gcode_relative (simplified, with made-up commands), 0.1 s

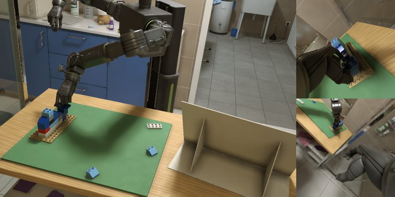R 439 -242 267, 0 0 -100, 61 79 0, 53, tips 13 6 104, 20 72 106, 6 72 105, -8 34 55, -18 33 50. L 563 245 73, 7 1 -100, -71 -70 -6, 17, tips 14 -19 91, 14 -59 92, 5 -38 53, -9 -35 48, -18 -35 43. Base. Camera 863 1365 742, -48 -74 -47, -86 50 9

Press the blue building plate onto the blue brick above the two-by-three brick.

T1 G91 G1 X0.0 Y0.0 Z0.0 A0.0 B0.0 C0.0 S53.2
T2 G91 G1 X0.0 Y0.0 Z0.0 A0.0 B0.0 C0.0 S19.1
T2 M100 (thumb) 0.1 1.0 -0.1
T2 M100 (index) 0.1 -1.1 -0.1
